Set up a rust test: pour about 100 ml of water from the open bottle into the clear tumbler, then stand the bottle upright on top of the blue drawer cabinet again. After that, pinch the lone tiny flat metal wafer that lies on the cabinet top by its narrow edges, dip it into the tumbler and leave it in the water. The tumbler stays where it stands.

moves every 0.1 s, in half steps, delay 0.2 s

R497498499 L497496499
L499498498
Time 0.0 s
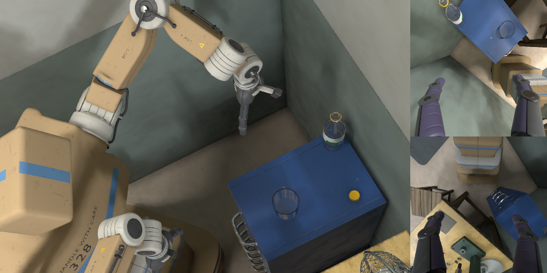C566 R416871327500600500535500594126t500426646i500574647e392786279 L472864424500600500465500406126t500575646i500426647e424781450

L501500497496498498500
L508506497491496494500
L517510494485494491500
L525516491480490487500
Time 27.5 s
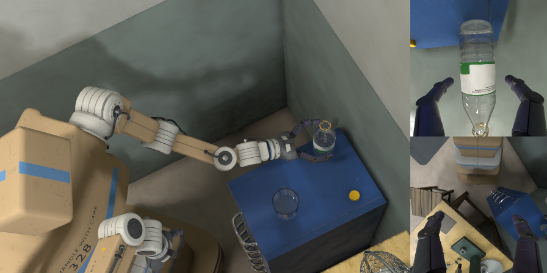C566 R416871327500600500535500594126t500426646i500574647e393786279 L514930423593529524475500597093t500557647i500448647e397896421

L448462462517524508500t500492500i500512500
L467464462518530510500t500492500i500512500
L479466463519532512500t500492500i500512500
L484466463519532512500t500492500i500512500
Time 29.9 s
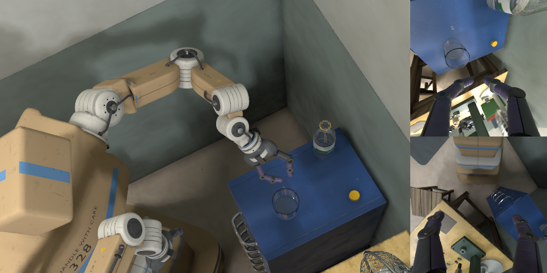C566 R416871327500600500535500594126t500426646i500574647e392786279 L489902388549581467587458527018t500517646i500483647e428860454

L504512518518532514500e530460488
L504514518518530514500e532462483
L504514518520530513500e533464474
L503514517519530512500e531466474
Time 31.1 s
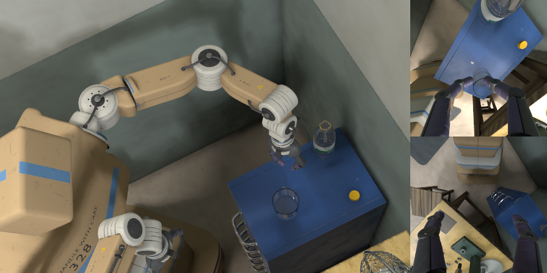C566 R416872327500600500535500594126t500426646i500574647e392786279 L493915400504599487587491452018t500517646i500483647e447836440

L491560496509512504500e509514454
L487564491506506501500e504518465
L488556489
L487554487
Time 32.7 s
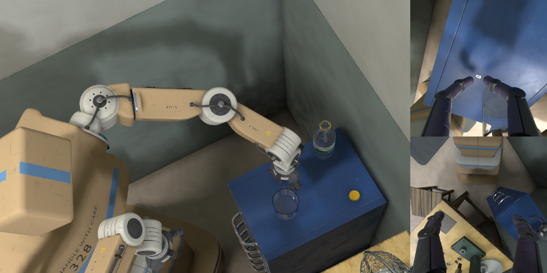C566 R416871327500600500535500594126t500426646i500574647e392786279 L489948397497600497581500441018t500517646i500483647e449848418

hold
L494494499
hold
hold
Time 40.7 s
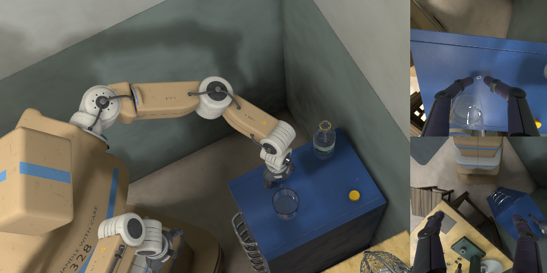C566 R416871327500600500535500594126t500426646i500574647e392786279 L485947399500600500583500556018t500518646i500483646e446853427

L497496499500476500500
L497496499500484500500
L497496499500492500500
L497494499
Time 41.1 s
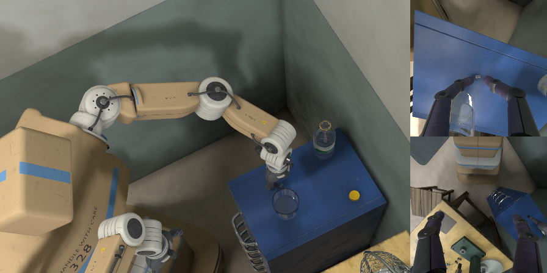C566 R416871327500600500535500594126t500426646i500574647e392786279 L485947399500600500569500572018t500518646i500483646e446854426

hold
hold
L500502496500504500500
L501510494500506500500
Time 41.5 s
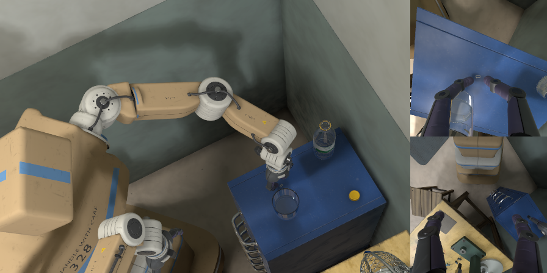C566 R416871327500600500535500594126t500426646i500574647e392786279 L485947399500600500568500574018t500518646i500483646e446854426

L501516494500506500500
L500518496502506499500
L498516497
L496512498
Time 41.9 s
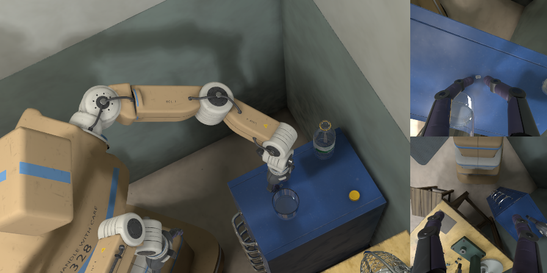C566 R416871327500600500535500594126t500426646i500574647e392786279 L486950398499600500570501571018t500518646i500483646e446854423

L497506499
hold
hold
L497500499
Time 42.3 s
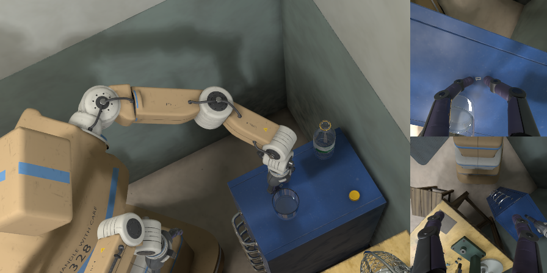C566 R416871327500600500535500594126t500426646i500574647e392786280 L486952398500600500571500570018t500517646i500483646e446856421

Li500500501
L497498499t500501501
hold
hold
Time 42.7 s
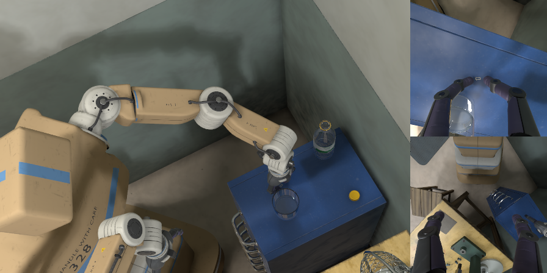C566 R416872327500600500535500594126t500426646i500574647e392786280 L486952398500600500571500570018t500517646i500483646e446856421

hold
hold
hold
hold
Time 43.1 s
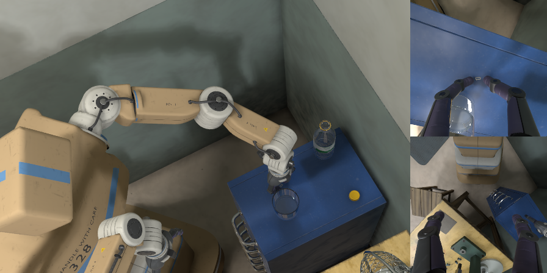C566 R416871327500600500535500594126t500426646i500574647e392786280 L486952398500600500571500570018t500517646i500483647e446856421

L496494500
L496486500
L497480499
L496476498
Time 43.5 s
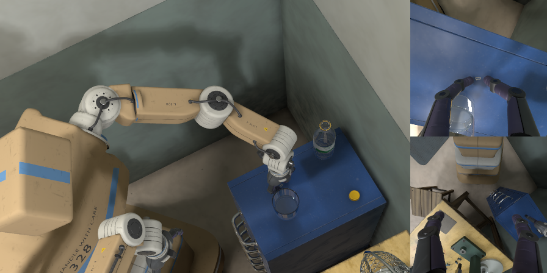C566 R416872327500600500535500594126t500426646i500574647e392786279 L486952398500600500571500570019t500518646i500483647e446856421

L496470498
L497466499
L497476502
L496488500
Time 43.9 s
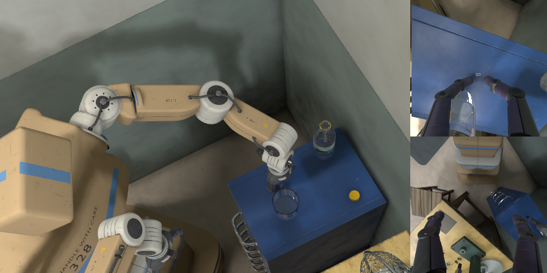C566 R416871327500600500535500594126t500426646i500574647e392786279 L486947398500600500571500570019t500518646i500483647e446854424

hold
hold
hold
hold
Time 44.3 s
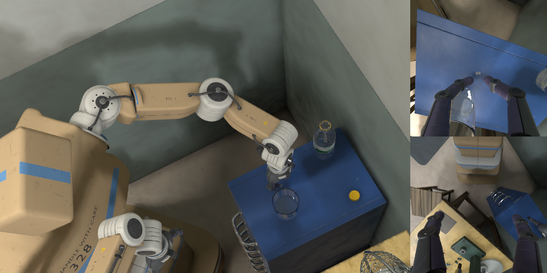C566 R416871327500600500535500594126t500426646i500574647e392786279 L486945398500600500571500570019t500518646i500483647e447852425

hold
hold
hold
hold
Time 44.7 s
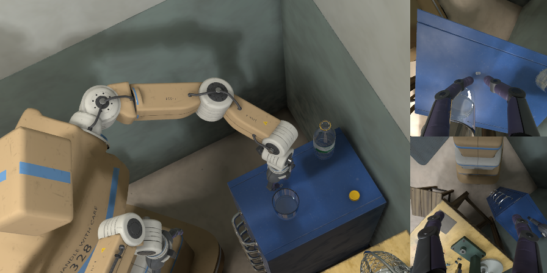C566 R416871327500600500535500594126t500426646i500574647e392786279 L486945398500600500571500570019t500518646i500483647e447852425

hold
hold
hold
hold
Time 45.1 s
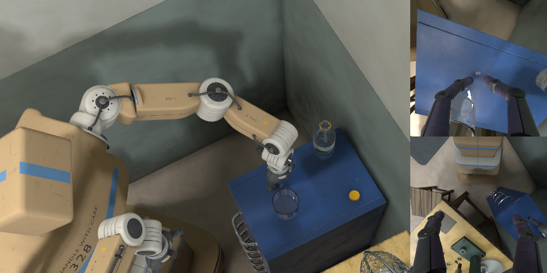C566 R416871327500600500535500594126t500426646i500574647e392786279 L486945398500600500571500570019t500518646i500483647e447852425

L497506499
L497514499
L494522499500502500500
L496526498
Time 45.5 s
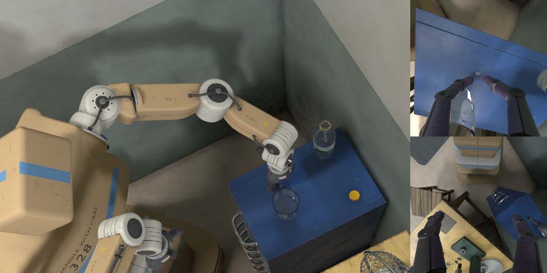C566 R416871327500600500535500594126t500426646i500574647e392786279 L486946398500600500571500570019t500518646i500483647e447853425

L497522499
L497514499
hold
hold
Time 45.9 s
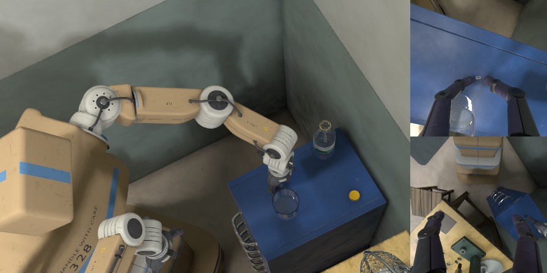C566 R416871327500600500535500594126t500426646i500574647e392786279 L486952398499600500572500570019t500518646i500483647e446856421

hold
Lt500494500i500506500
hold
Lt500494500
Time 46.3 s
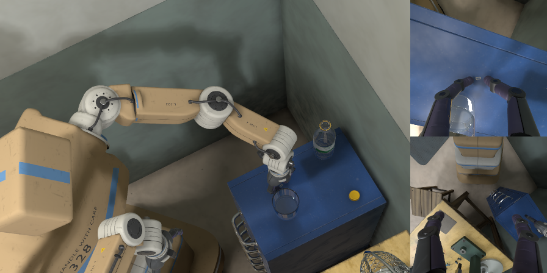C566 R416871327500600500535500594126t500426646i500574647e392786280 L486952398500600500572500570019t500518646i500483647e446856421

Lt500494500i500506500
Lt500494500i500506500
Lt500494500i500506500
Lt500498499i500502499
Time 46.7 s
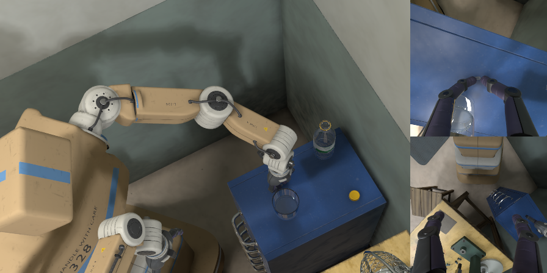C566 R416871327500600500535500594126t500426646i500574647e392786280 L486952398500600500572500570005t500511647i500489647e446856421

Lt500493497i500511496
Lt500486493i500519490
Lt500483492i500524487
Li500522487
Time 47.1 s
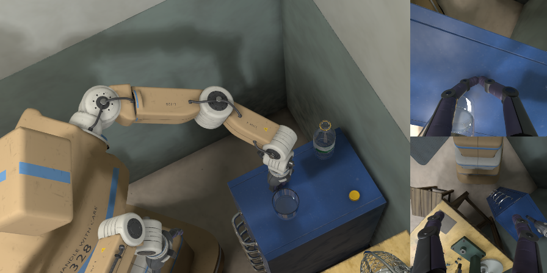C566 R416871327500600500535500594126t500426646i500574647e392786279 L486952398500600500572500570000t500506646i500495646e446856421

hold
hold
hold
hold
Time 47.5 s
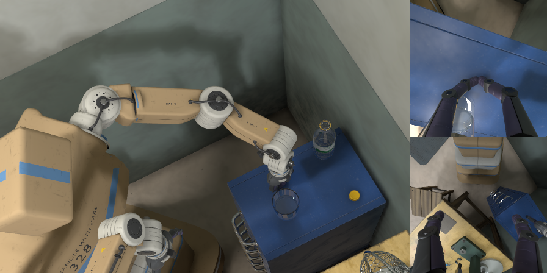C566 R416871327500600500535500594126t500426646i500574647e392786279 L486952398500600500572500570000t500506646i500495646e446856421

hold
hold
hold
L494492499
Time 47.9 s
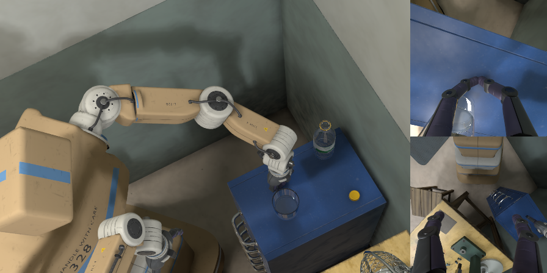C566 R416871327500600500535500594126t500426646i500574647e392786279 L486952398500600500572500570000t500506646i500495646e446856421

L494486499
L497480499
L497476499
L497470499
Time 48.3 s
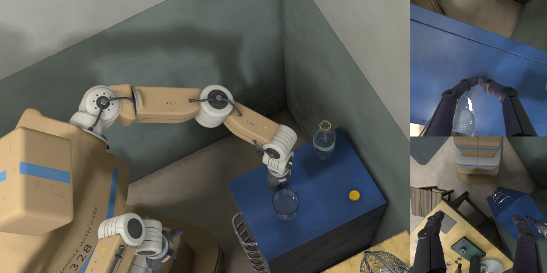C566 R416871327500600500535500594126t500426646i500574647e392786279 L486951398500600500572500570000t500506646i500495646e446855422

L496466500
L496476500
hold
hold
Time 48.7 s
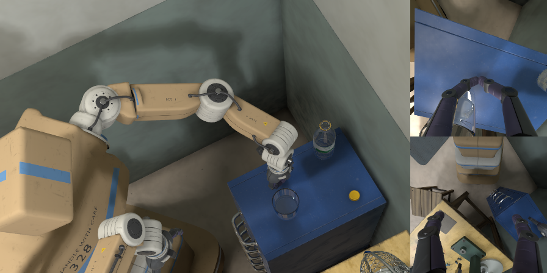C566 R416871327500600500535500594126t500426646i500574647e392786279 L486945398500600500572500570000t500506646i500495646e447853425

hold
L497480499
L497462499
L497440499e508466516
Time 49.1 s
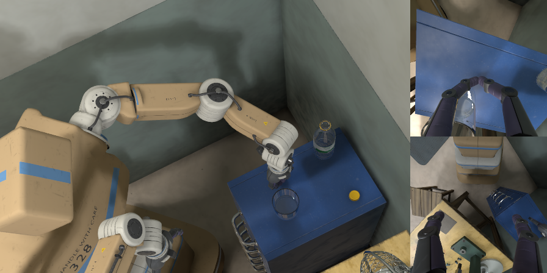C566 R416871327500600500535500594126t500426646i500574647e392786279 L486945398500600500572500570000t500506646i500495646e447853425

L495424496e512450516
L499412479500506500500e517436501
L501416457501516502500e521436470
L506444430501526502500e524446433
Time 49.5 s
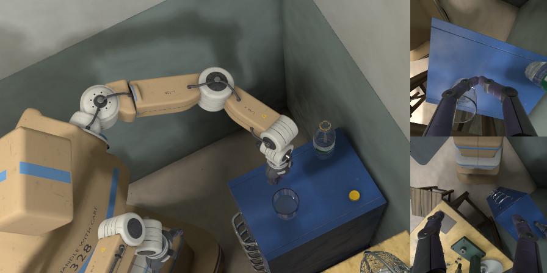C566 R416871327500600500535500594126t500426646i500574647e392786279 L486932397500600500572500569000t500506646i500495646e448846429

L510478414501532502500e517460409
L509516428500526500500e510488414
L506540454500518500500
L500548481
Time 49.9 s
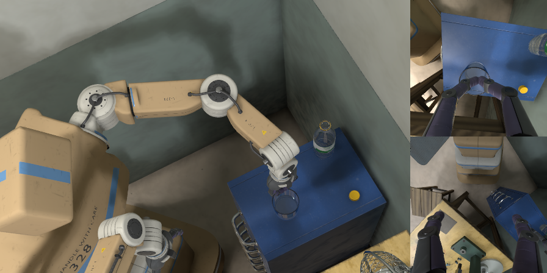C566 R416872326500600500535500594126t500426646i500574647e392786279 L489925381500600500585500553000t500506646i500495646e453834414

L497544495
L497536499
L497522499
L496510500
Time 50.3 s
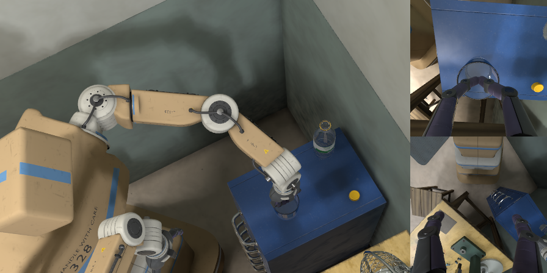C566 R416871327500600500535500594126t500426646i500574647e392786280 L489934379499600500587501550000t500506646i500495646e452839408

L496502500499500498500
hold
hold
hold
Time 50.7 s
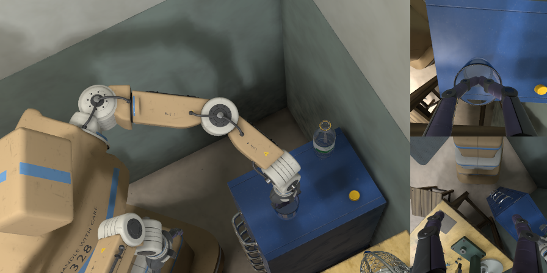C566 R416871327500600500535500594126t500426646i500574647e392786280 L489936379500600500587500550000t500506646i500495646e451841408

Lt500489494i500516491
Lt500498498i500505497
Lt500504500i500496500
Lt500504501i500496501
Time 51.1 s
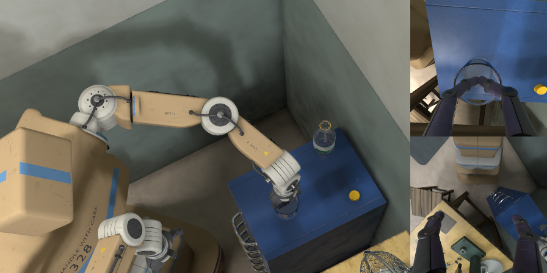C566 R416871327500600500535500594126t500426646i500574647e392786280 L489936379500600500587500550000t500506646i500494646e451841408

Li500496501
hold
Lt500501500
hold
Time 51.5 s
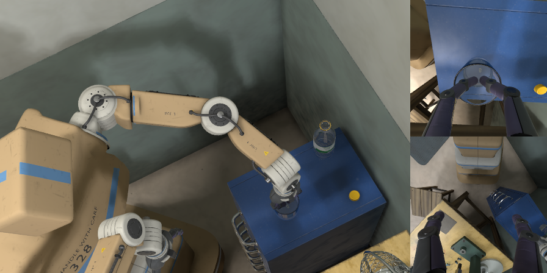C566 R416871327500600500535500594126t500426646i500574647e392786280 L489936379500600500587500550002t500510646i500491646e451841408

hold
L496480500t500513500i500486500
L496458500t500523499i500475499
L496434498t500518499i500476499
